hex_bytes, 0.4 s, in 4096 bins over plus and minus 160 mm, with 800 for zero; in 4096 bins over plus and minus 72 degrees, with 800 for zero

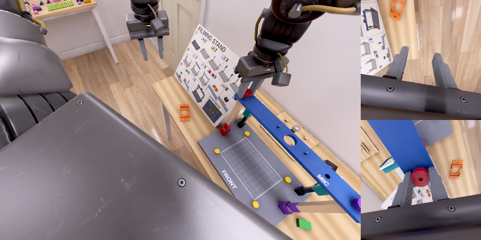R 203 354 312, 0 100 0, -96 0 -27, 27. L -91 323 448, 0 100 0, -98 0 -21, 42. Base. Camera 635, 0 86 51, 100 0 0

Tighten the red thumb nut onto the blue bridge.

800801800800800852D7C8008008008008008009EB800800800
